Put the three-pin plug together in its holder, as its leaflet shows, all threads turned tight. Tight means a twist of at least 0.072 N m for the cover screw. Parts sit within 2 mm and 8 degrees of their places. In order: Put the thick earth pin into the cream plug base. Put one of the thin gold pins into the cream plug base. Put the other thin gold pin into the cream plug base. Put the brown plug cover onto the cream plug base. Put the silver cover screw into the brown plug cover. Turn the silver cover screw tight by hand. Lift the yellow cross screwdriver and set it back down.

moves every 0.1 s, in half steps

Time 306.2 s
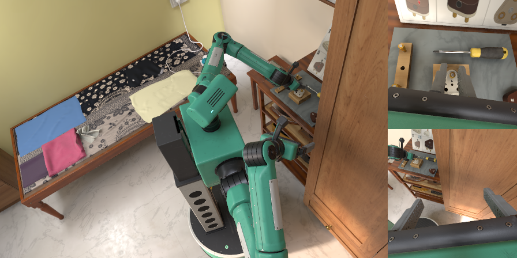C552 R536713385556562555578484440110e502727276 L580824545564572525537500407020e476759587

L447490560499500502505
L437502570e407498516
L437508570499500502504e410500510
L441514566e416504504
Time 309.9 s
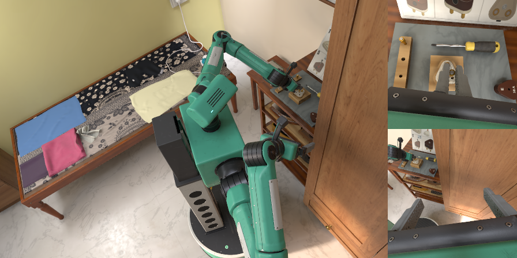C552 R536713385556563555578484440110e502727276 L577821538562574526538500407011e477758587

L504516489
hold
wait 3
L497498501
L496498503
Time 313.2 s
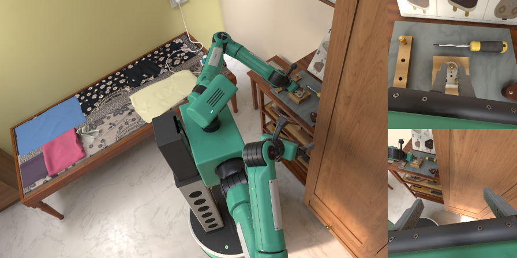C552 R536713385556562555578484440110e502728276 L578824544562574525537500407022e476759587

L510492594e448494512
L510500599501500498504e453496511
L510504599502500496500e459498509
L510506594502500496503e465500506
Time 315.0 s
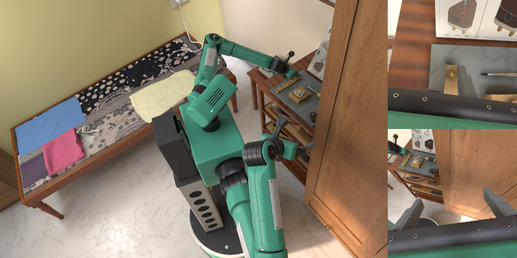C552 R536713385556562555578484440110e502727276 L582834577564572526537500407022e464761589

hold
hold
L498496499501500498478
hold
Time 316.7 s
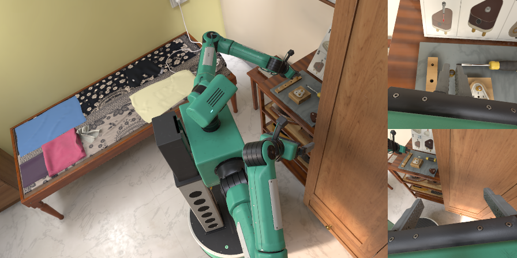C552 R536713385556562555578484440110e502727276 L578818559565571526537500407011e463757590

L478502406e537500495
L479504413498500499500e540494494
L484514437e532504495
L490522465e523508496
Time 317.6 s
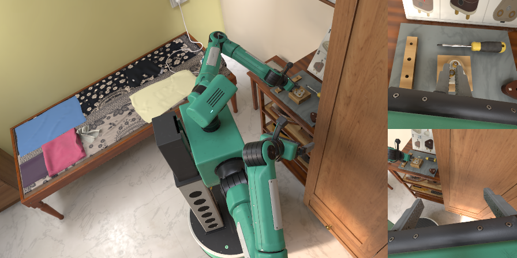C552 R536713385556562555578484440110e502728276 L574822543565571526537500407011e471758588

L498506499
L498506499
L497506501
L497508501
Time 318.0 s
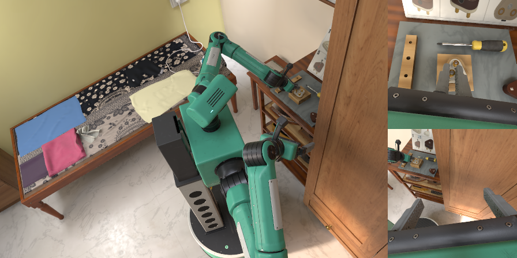C552 R536713385556562555578484440110e502728276 L574824543565571526537500407011e472759588

L498512499
L498520499
L498526499
L498526499
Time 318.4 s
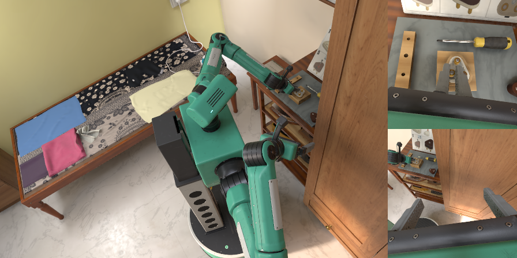C552 R536713385556562555578484440110e502728276 L574828543565571526537500407011e472761588

L496524498
L498514499
hold
hold
hold
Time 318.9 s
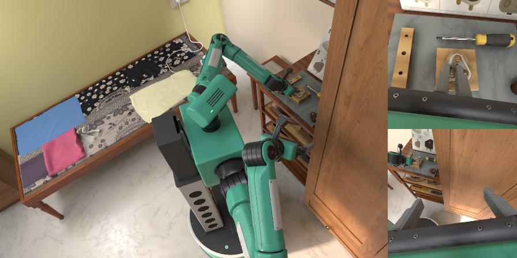C552 R536713385556562555578484440110e502728276 L574831543565571526537500407011e473762588

L497502501499500502510
L497502501499500502505
hold
hold
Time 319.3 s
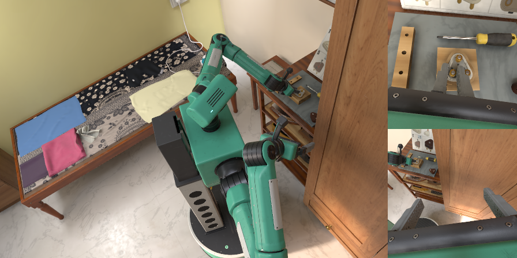C552 R536713385556563555578484440110e502728276 L574831543564572526537500407016e473762588

L498486499
L498464499
L504456489495492502506e512480500
L510466469487478507500e549482490
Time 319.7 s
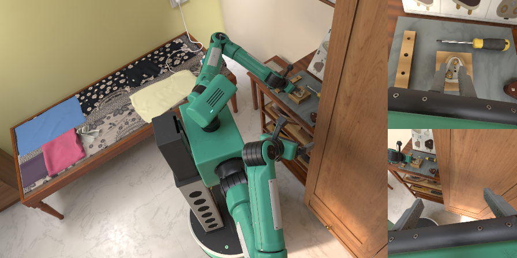C552 R536713385556562555578483440110e502728276 L574825541563573526541498409022e473760588

L517482452480466512507e579488479
Re503500499 L520496447475460516500e589492471
L520502447475458516507e590498465
L518502446475458516500e585500462
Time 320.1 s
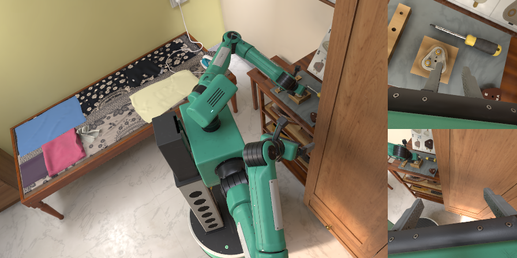C552 R536714385556563555578484440110e502728276 L579825530546584529566489426036e490758582

L516502445475458516507e577504462
L518504446475458516500e573506462
L518506446475458516506e567508461
L518504446476458514500e560508462
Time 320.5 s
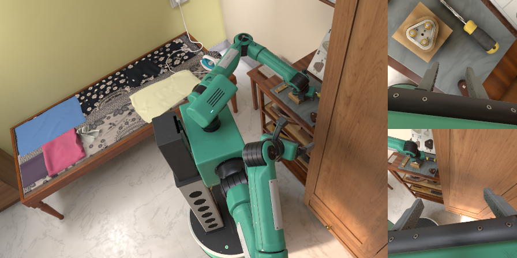C552 R536713385556562555578484440110e502728276 L583826518527593524587487452049e505759575

L518504446476458514507
L518504446475458516500
L518504446474458515507
L517504448474458515500
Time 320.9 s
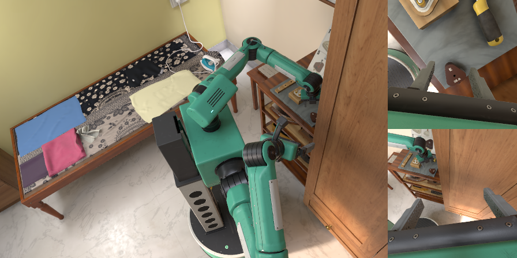C552 R536713385556562555578484440110e502727276 L587827507510599512598492483063e515762567

L518514451476460514505
L516532454480464512500
L509544466485474508500
L503542486491488504500
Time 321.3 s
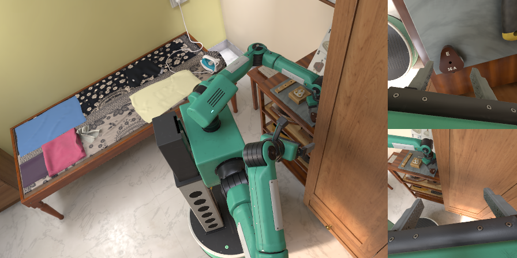C552 R536713385556562555578484440110e502728276 L590834498500600500600500507068e521768561

L499530497
hold
hold
hold
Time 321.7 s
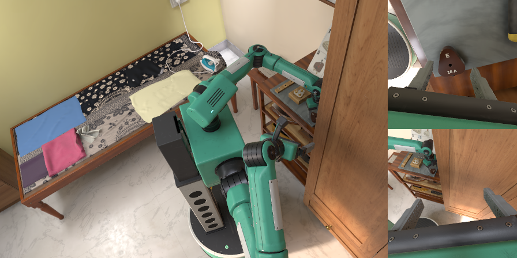C552 R536713385556562555578484440110e502728276 L590836498500600499600500507068e522771561

L497510501501500498496
L496520500501502498492
L496524500
L497520501
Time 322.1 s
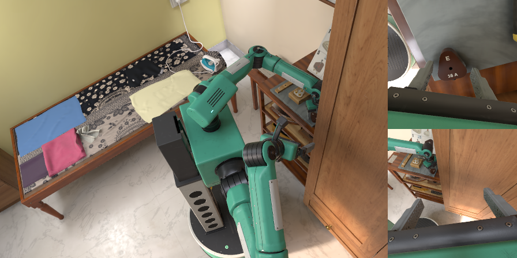C552 R536713385556562555578484440110e502728276 L590841498500600500600500506068e521772560

L497512501
L497504501500500500460
L497498501500500500460
L497498501500500500490
L498498499500500500490
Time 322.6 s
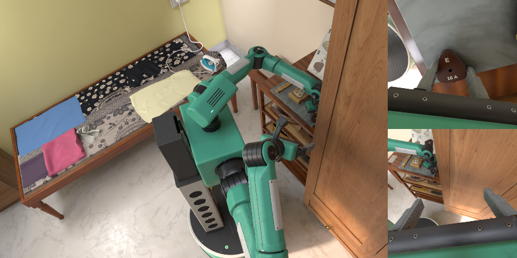C552 R536713385556562555578484440110e502728276 L590842498500600500600500506050e521773560

L500496500500500500490
L499480502e502486501
L498460504e500476504
L496434507500504500500e499468506
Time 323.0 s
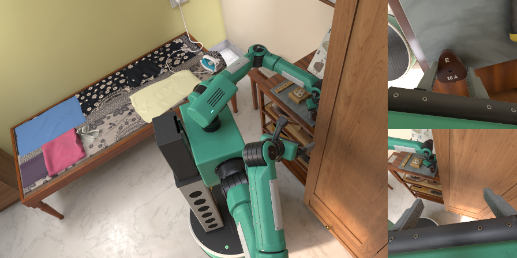C552 R536713385556562555578484440110e502728276 L590836498500600500600500506050e522771561

L492420514500514500500e490462515
L484434542500544500500
L473462570500574500500
L468484587500588500500
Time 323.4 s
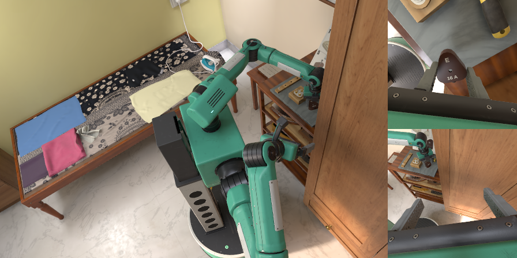C552 R536713385556562555578484440110e502728276 L586825509501600500595499468050e516764567

L466494591500594500500
L466500591502594501500
L466502588502594501500
L466500588502594501500
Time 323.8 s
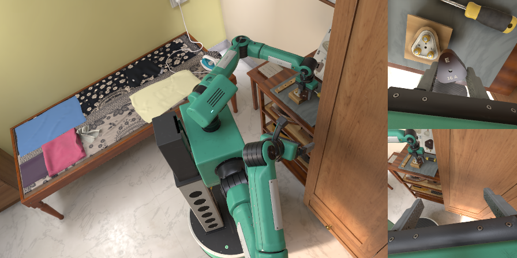C552 R536713385556562555578484440110e502728276 L580825527500600500553500415050e502763576

L468500583500588500500
L476508565500568500500e459494521
L484516542500544500500
L492512519502522501500
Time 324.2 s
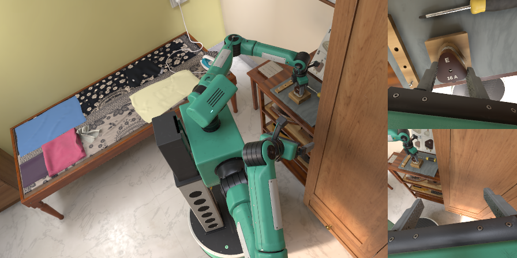C552 R536713385556562555578484440110e502728276 L575827540500600499512499401050e493763581

hold
L498498499
hold
hold
L500502500495500504500
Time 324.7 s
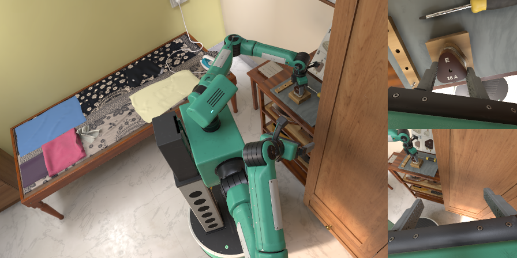C552 R536713385556562555578484440110e502728276 L575827540500600500511500401050e492763581

L502504496491498509500
L502508496493498508500
L500512500497498505500
L499512502499500502500
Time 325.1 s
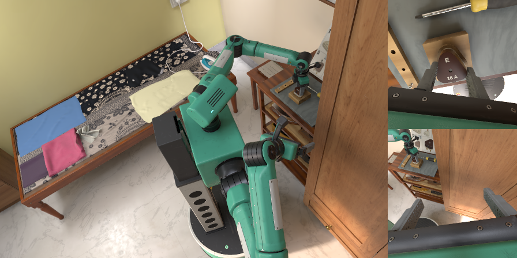C552 R536713385556562555578484440110e502728276 L576830539495600496512496401050e494764580

L497508501
L496502498
L495500497
L493498496
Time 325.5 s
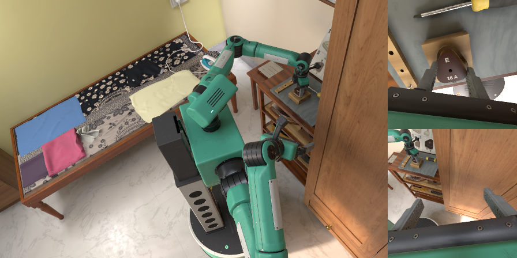C552 R536713385556562555578484440110e502728276 L576831539495600495512496401050e494765580

L491498495
L493500496502500496500
L495502497504500493500
L495502497504500493500
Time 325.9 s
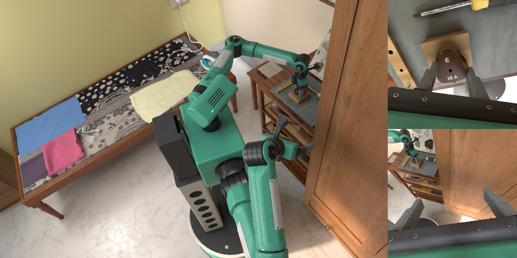C552 R536713385556563555578484440110e502728276 L575831539498600497512498401050e493765581

L496504500503500495500
hold
hold
L496502498500500500500
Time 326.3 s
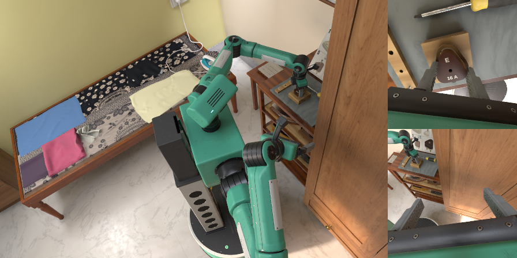C552 R536713385556562555578484440110e502728276 L575831539501600499512499401050e492765581

hold
L496502498500500500512
hold
hold
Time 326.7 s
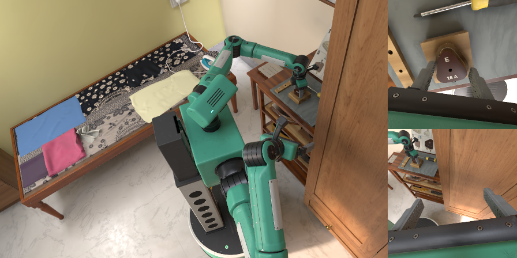C552 R536713385556562555578484440110e502728276 L575832539501600499512499401062e492765581

hold
L497494501
L497474501
L494456503500500500487
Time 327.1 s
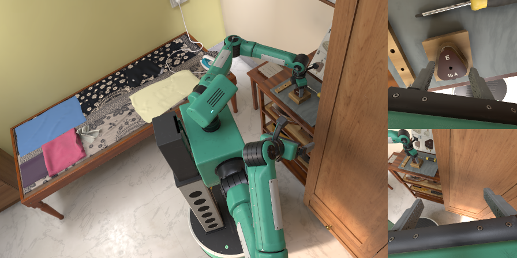C552 R536713385556562555578484440110e502728276 L575829539501600499512499401062e492764582

L470458525
L444476549500500500476
L425494566
L419508570502500501489
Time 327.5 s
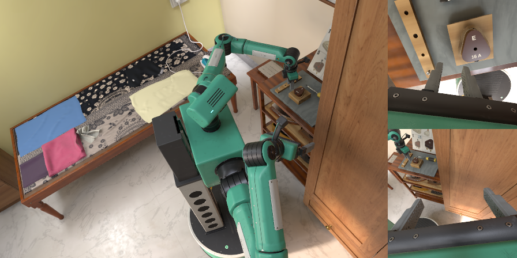C552 R536713385556562555578484440110e502728276 L563825549501600499512499401025e480762586

L424522564
L435532553
L459538534
L481538515e486504501
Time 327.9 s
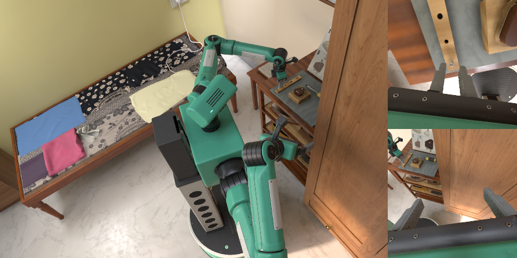C552 R536713385556562555578484440110e502728276 L552832559500600500512500401024e465764589

L495524504e503500499
hold
hold
hold
